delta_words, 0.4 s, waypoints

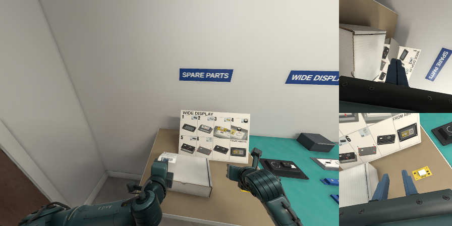R 285 454 323, 20 70 69, 96 0 -28, 30. L -16 409 328, 18 34 92, 6 -94 34, 0. Base. Camera 606, 0 47 88, 100 0 0

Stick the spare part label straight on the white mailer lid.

R right 0 L right 77 down 31 away 26 ccw 1 open 1 B500500500
